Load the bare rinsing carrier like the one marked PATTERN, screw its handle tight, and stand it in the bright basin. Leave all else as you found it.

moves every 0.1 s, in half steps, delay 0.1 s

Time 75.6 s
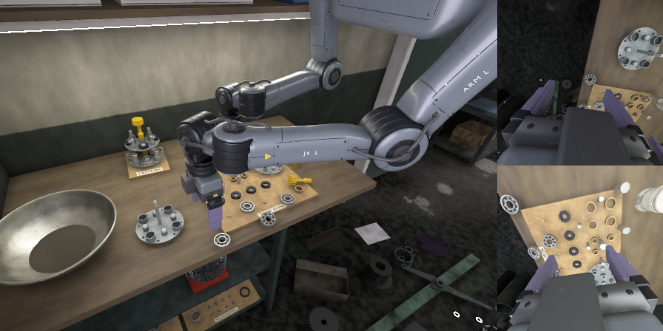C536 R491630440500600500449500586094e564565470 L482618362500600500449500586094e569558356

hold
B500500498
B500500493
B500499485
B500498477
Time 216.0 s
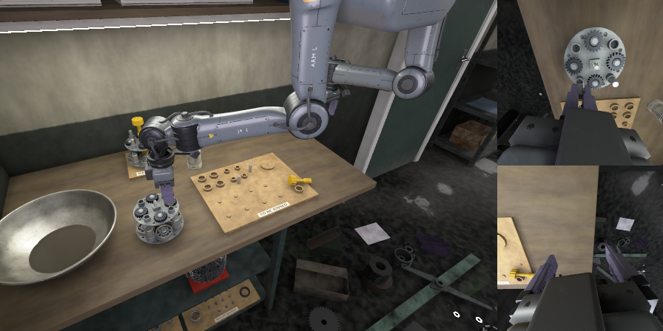C536 R590631526500600500576500565094e632565459 L449638393500600500473500596012e538567396

L499518499
L499522499
L500524500
L499522501
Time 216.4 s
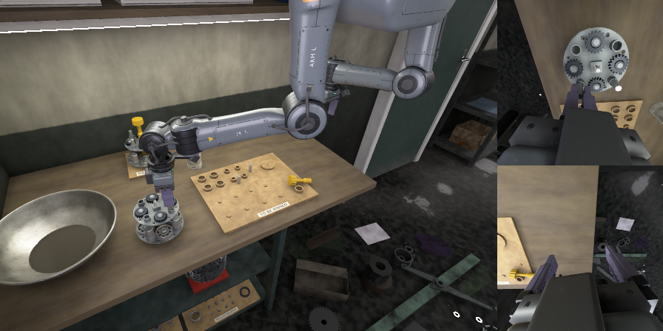C536 R590630526500600500576500565094e632565459 L449642392500600500473500596012e537567396

L499518501
L500510500
hold
hold
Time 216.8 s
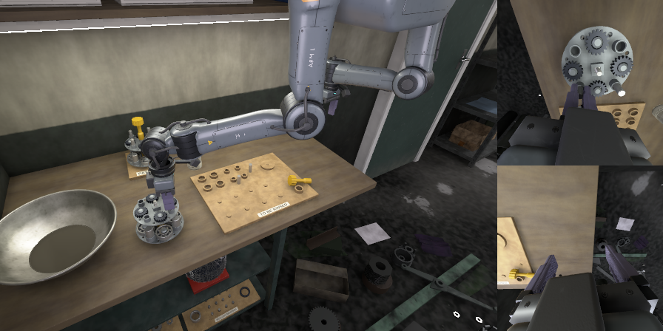C536 R590630526500600500576500565094e632565459 L449645393500600500473500596012e536567396

L500500500500500497510
hold
L500500500500500500500
L500500500
hold
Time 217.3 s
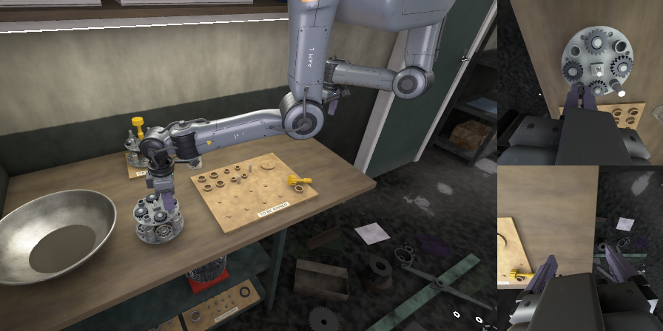C536 R590630526500600500576500565094e632565459 L449645393501600500473501596012e536567396

hold
L500490500
L500474500
L507468507500498500500
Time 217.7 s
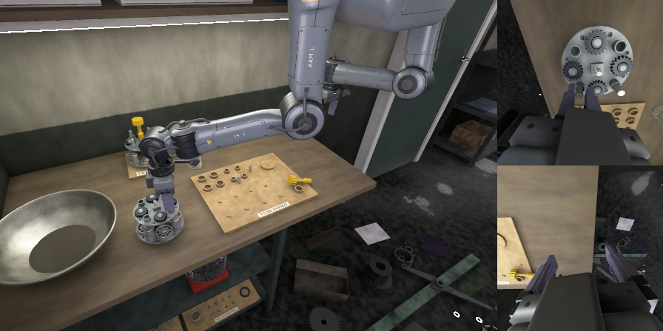C536 R590630526500600500576500565094e632565459 L449644393501600500473500596022e536567396

L519472521500496500500
L535484541500494500507
L553494561500492500500
L564504575500492500500
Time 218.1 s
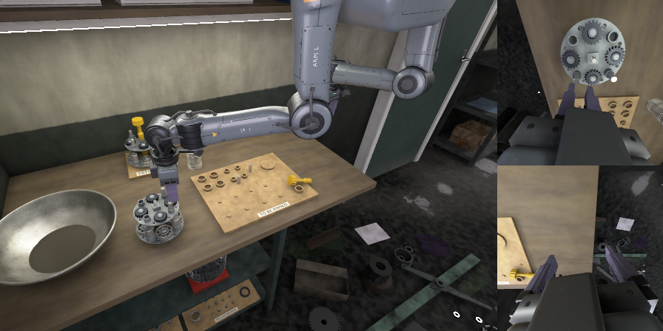C536 R590631526500600500576500565094e632565459 L453638397501600500471500596022e542566396

L569508579500490500500
L569512579500490500500
L566514579500490500500
L567518577501490499500
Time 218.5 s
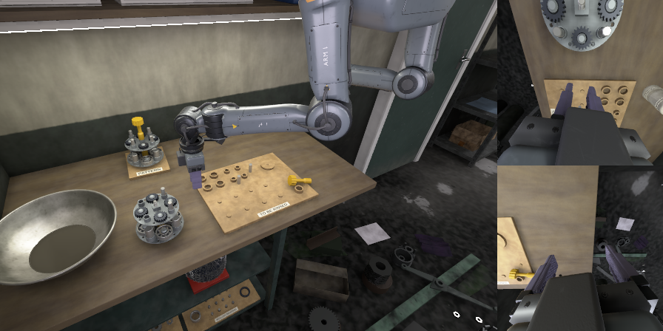C536 R590631526500600500576500565094e632565459 L468639415500600499464501593029e552564390

L565520577503490500500
L567522577501490501500
L566526576500490500500
L563530573500492500500
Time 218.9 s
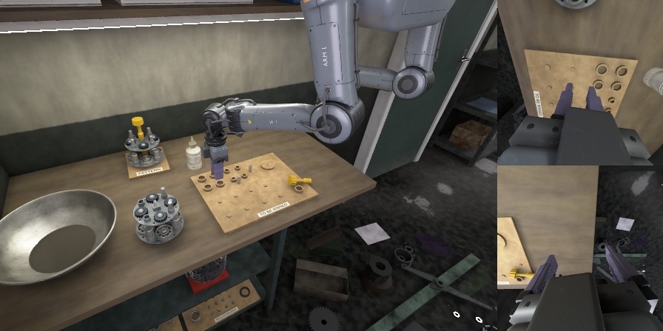C536 R590631526500600500576500565094e632565459 L482644432500600500456500590029e553563384

L562534575500492500500
L551536562500492500500e492504523
L537534546501494499500e499502527
L521526525501496499500
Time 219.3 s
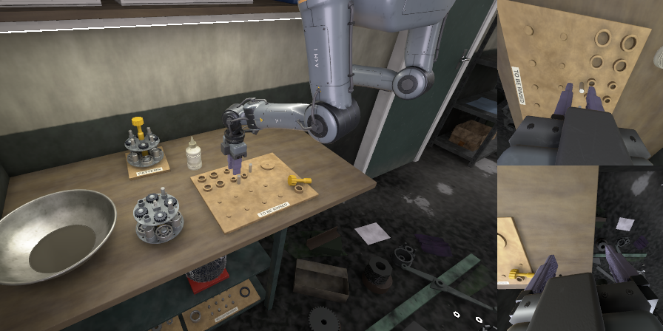C536 R590630526500600500576500565094e632565459 L495651448500600499450501587029e551564387

L509512511
hold
hold
hold
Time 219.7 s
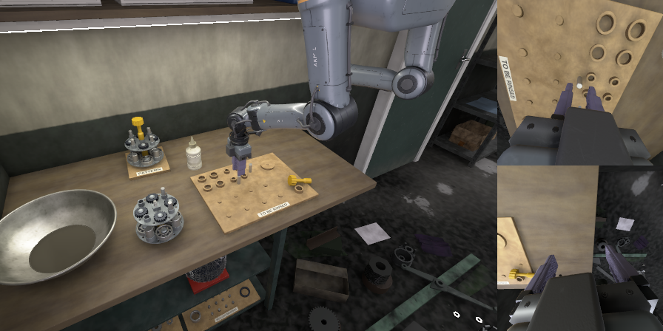C536 R590631526500600500576500565094e632565458 L498655451500600500449500586029e551564390

L500520497
L500540497501500501500
L503542500
L501532501
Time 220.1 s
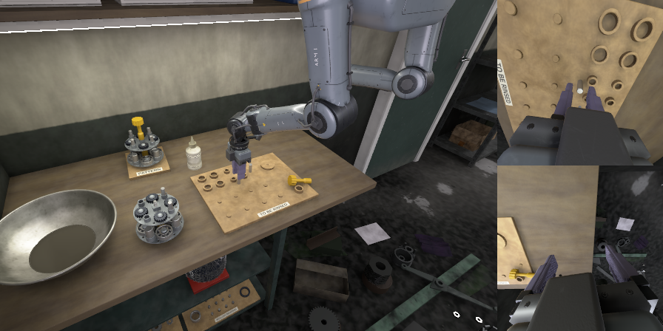C536 R590630526500600500576500565094e632565458 L498661451500600500449500586029e552564392

L500518500
hold
hold
L500498500500500500471
hold
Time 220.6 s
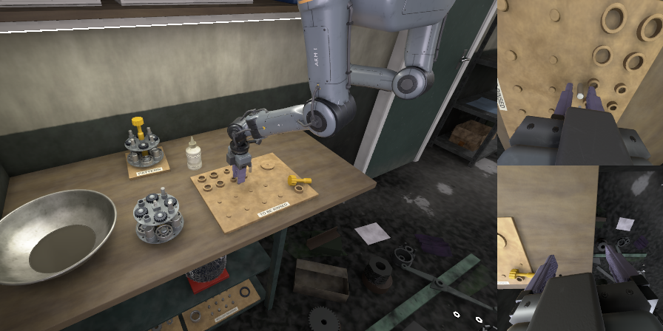C536 R590630526500600500576500565094e632565459 L499664451500600501449500586029e551564395

hold
hold
hold
hold
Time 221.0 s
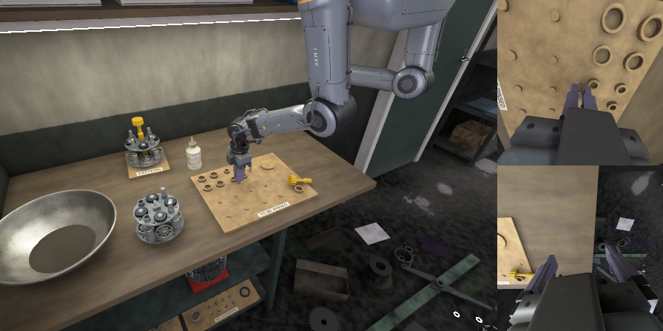C536 R590631526500600500576500565094e632565458 L499664451500600501449500586012e552564394

L499498499
L499480499
L494456497
L480436486500504500500
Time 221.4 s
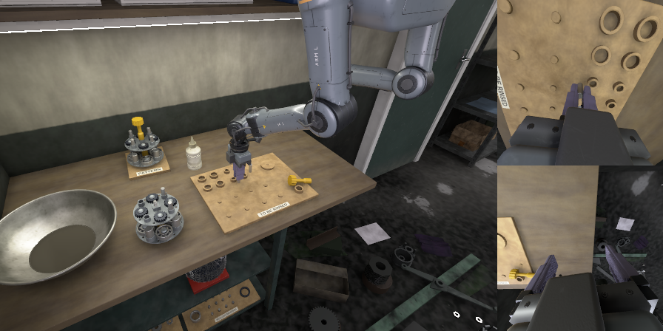C536 R590630526500600500576500565094e632565459 L498660451500600501449499586012e552564394

L462424473500506500500
L442428459499508499500
L429440453499508499500
L423452447500508500500
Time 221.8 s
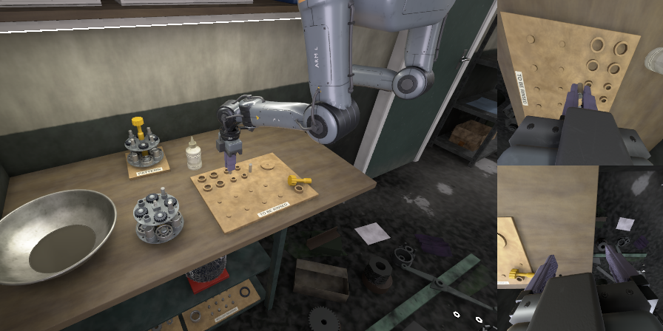C536 R590631526500600500576500565094e632565459 L488645444500600500453500588012e550564386

L419460443500508500500
L415468442499508501500
L413472443499508501500
L415476442500508500500
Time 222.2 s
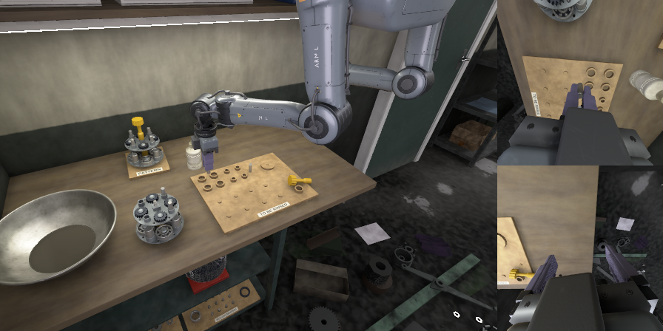C536 R590630526500600500576500565094e632565458 L470636431500600500459500591012e548564387

L415480439500508500500
L415484439499508501500
L412486439499508501500
L412488439500508500500
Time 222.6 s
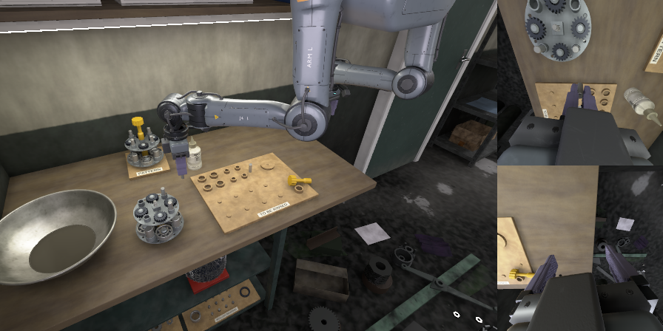C536 R590630526500600500576500565094e632565458 L451632417500600500465500594012e540566393

L411490440500508500500
L413494440499508501500
L419498443499506501500
L439506456500504500500
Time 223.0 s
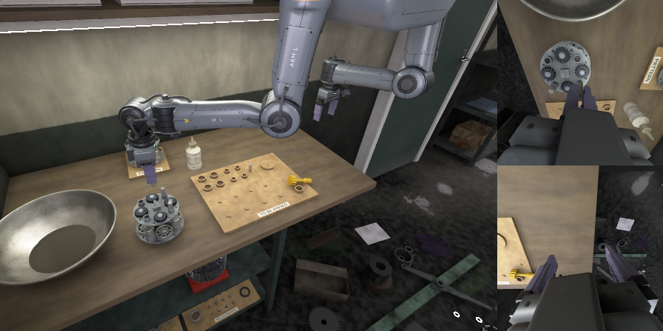C536 R590630526500600500576500565094e632565458 L432631404500600500471500596012e524567397

L460514473500504500500
L481530488
L496538496
L501526501
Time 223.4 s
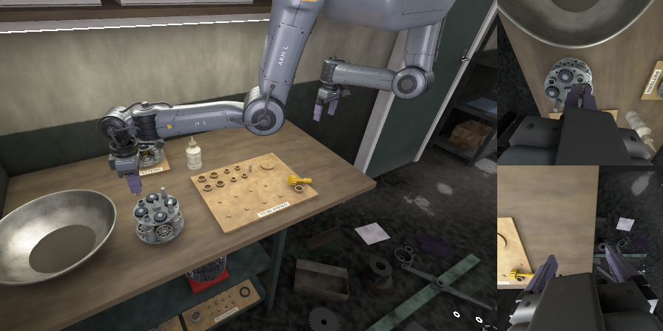C536 R590631526500600500576500565094e632565458 L424636398500600500473500596012e514566397

hold
hold
hold
L501508499
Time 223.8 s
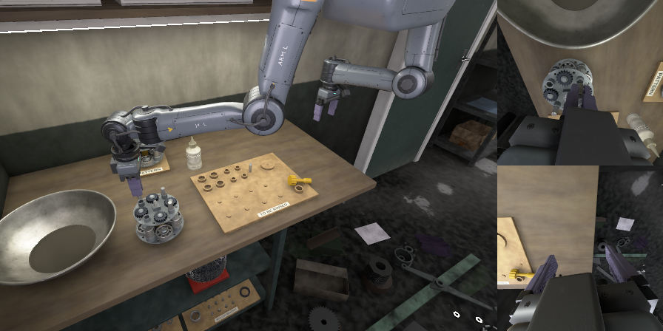C536 R590630526500600500576500565094e632565459 L425638398500600500473500596012e514566398

L500516500499500499500
L500522500
L500524500
L500522500
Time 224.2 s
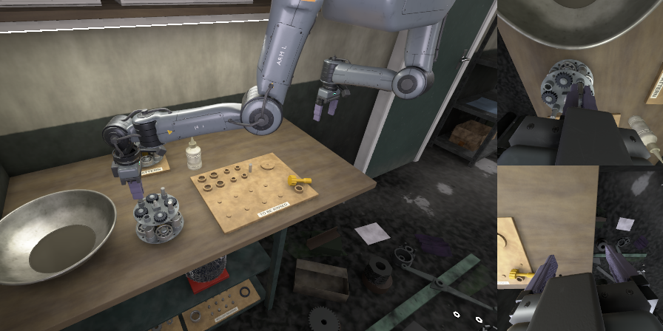C536 R590630526500600500576500565094e632565459 L425642398501600500473500596012e513566397

L500518500
L500510500
hold
L500500500
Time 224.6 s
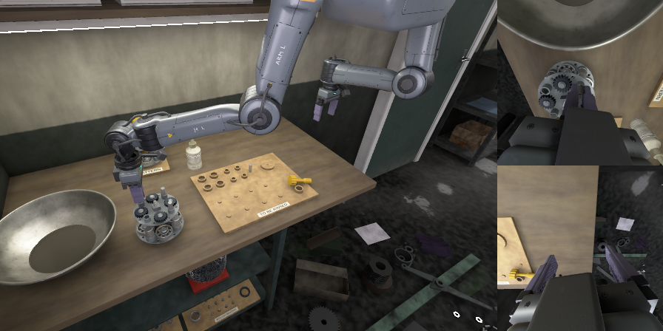C536 R590630526500600500576500565094e632565458 L425645398501600500473500596012e512566398

hold
L500500500500500500510
hold
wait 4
L500498500
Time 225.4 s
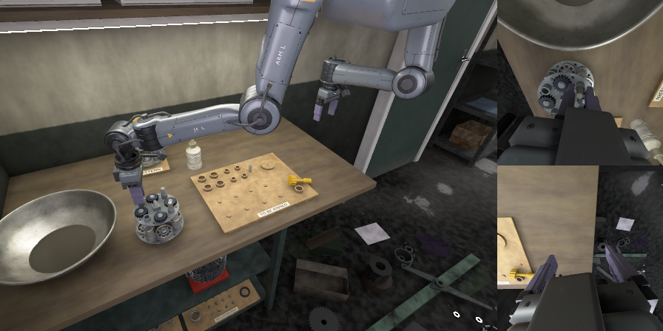C536 R590630526500600500576500565094e632565458 L425645398501600500473500596022e512566398

L500482500
L503468503
L516470512
L533478526500500500508
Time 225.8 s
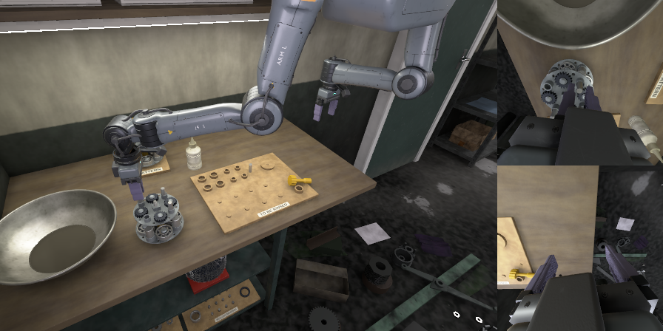C536 R590631526500600500576500565094e632565459 L425640399501600500473500596022e513566397

L554488545500498500500
L571494559
L578498566500498500500
L578502566
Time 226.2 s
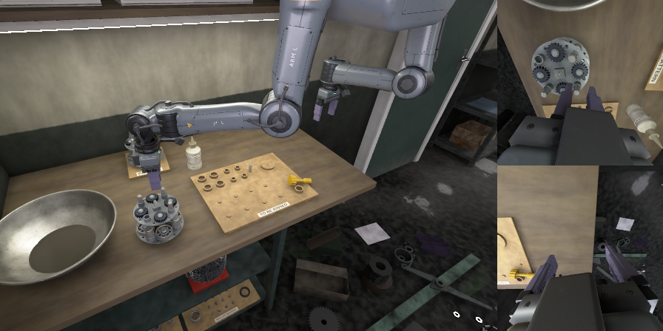C536 R590631526500600500576500565094e632565459 L438637410500600500472500596030e524567398

L578504566500498500500
L580506567
L580508567501498499500
L578508566501496499500
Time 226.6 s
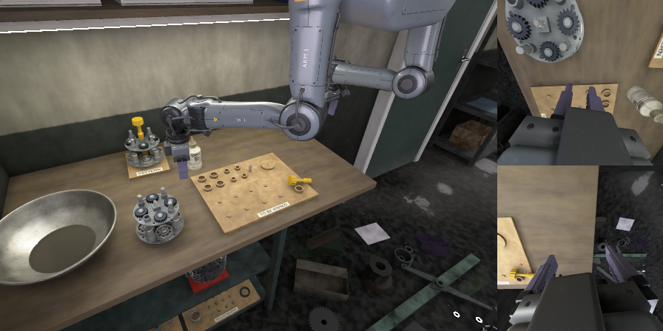C536 R590631526500600500576500565094e632565459 L456638425500600499470501596030e537567394

L578510566
L578512566500498500500
L578512566
L578512566500498500500
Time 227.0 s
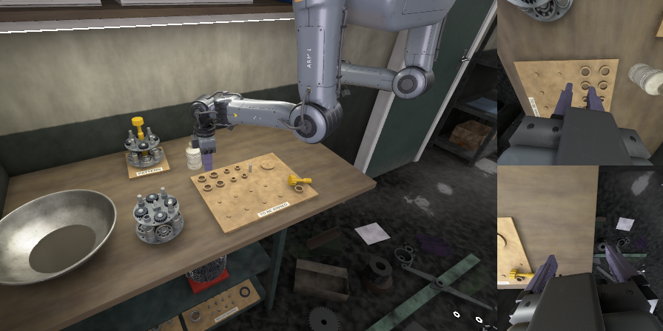C536 R590631526500600500576500565094e632565459 L473641440500600499468501595030e543566389

L580516564
L578518566501498499500e497500497
L578520566501498499500e496502507
L577524564500498500500
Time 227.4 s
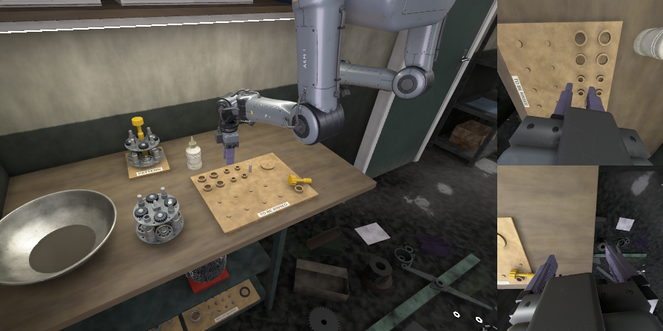C536 R590631526500600500576500565094e632565459 L491644454500600499467501594030e543565387

L574530564500498500500
L568534559501498501500
L554534545
L535532527501498499500
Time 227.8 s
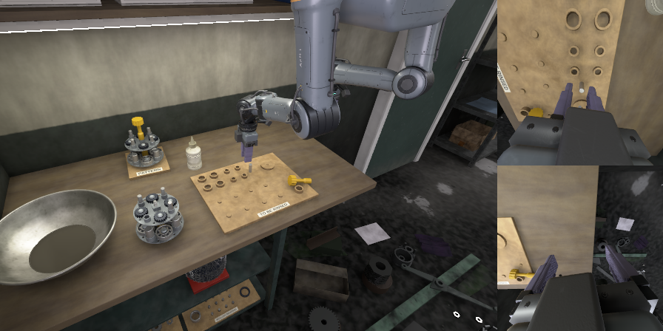C536 R590630526500600500576500565094e632565459 L506651468499600500465500594030e543566393

L516518512
hold
L499502499
hold
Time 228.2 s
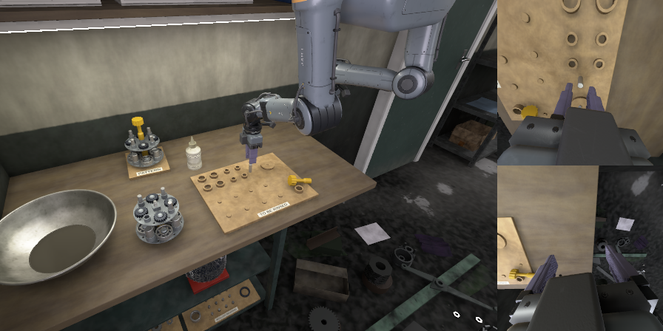C536 R590631526500600500576500565094e632565459 L510655470500600500465500593030e545566397

L500500500
L500502500
L500522500
L499540501
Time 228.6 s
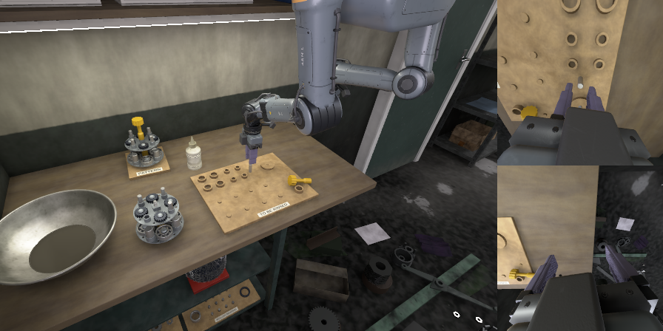C536 R590631526500600500576500565094e632565459 L509656471500600500465500594030e545566398

L499540501
L500530500
L500516500
hold
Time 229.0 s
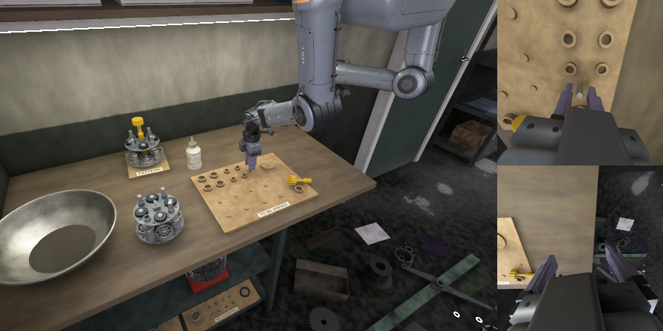C536 R590630526500600500576500565094e632565459 L509664471500600500465500593030e545565402

L500500500
L500500500500500500470
hold
hold
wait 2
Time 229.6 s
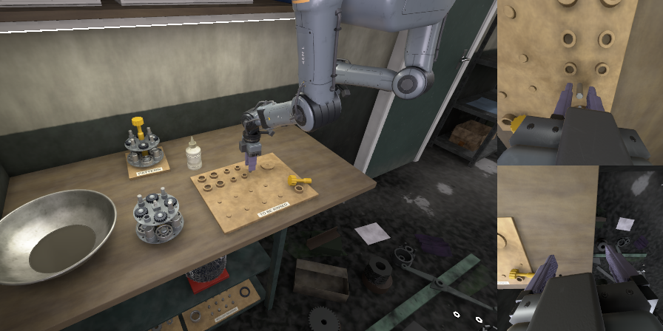C536 R590630526500600500576500565094e632565459 L509664471500600500465500594030e545565402

hold
L500498500
L499480499
L497460494
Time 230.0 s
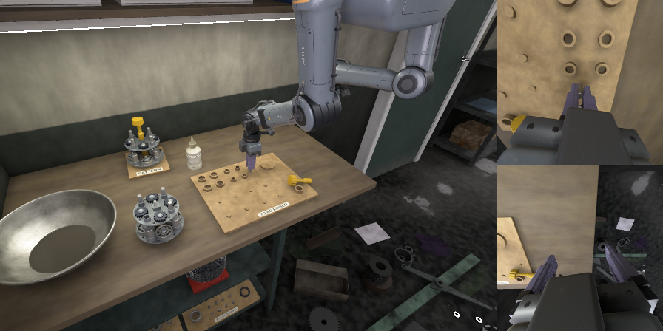C536 R590630526500600500576500565094e632565459 L509664471500600500465500593012e545565402

L484442479
L465434461499502501500
L449438443
L440448432500502500500
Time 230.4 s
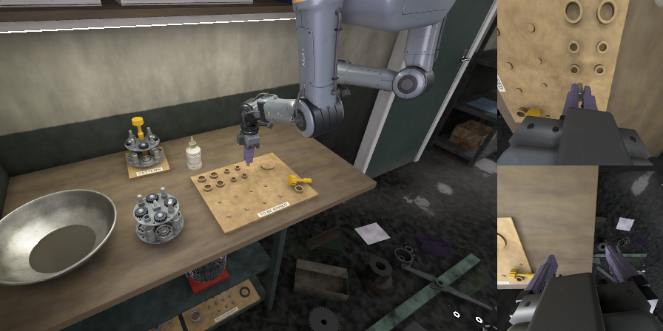C536 R590630526500600500576500565094e632565459 L506652466500600500465500594012e544566394

L434458427
L434466424499502499500
L433472423499504499500
L430474423
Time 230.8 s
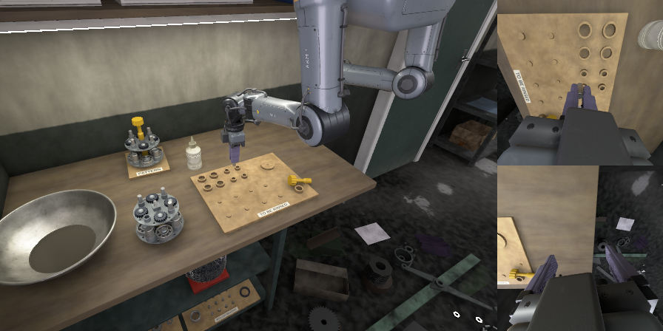C536 R590631526500600500576500565094e632565459 L492642450500600500467500594012e545565383

L430478423499502501500
L431480421
L431482421500502500500
L430484423500502500500
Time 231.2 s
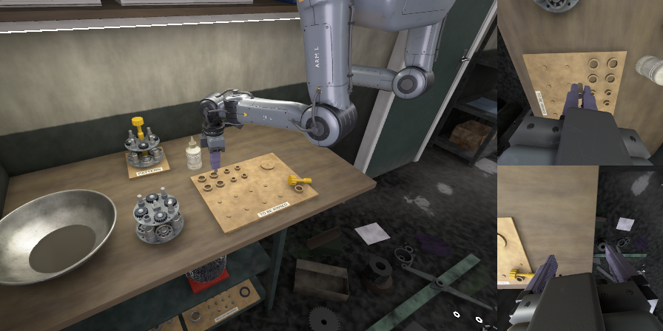C536 R590630526500600500576500565094e632565459 L477637433500600500468500595012e549564384

L430484423499502501500
L430486420499502501500
L430488420500502500500
L430490423500502500500
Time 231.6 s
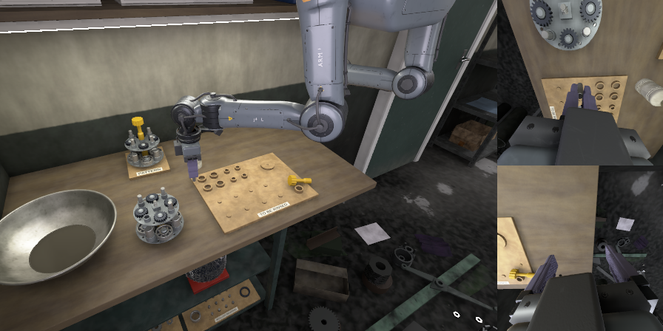C536 R590630526500600500576500565094e632565459 L461633415500600500470500595012e547565391

L431490421499502501500
L431492419499502501500
L430494420
L434498427500502500500
